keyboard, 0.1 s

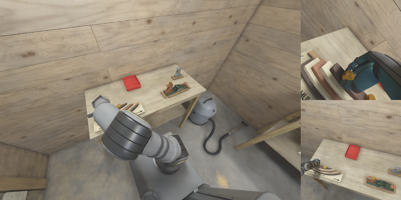R -294 564 374, 0 100 0, -49 0 87, 18, tips 12 22 104, 18 53 105, 2 53 105. Base. Camera 1553, 0 77 63, 100 0 0

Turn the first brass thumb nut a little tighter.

> e2 x14
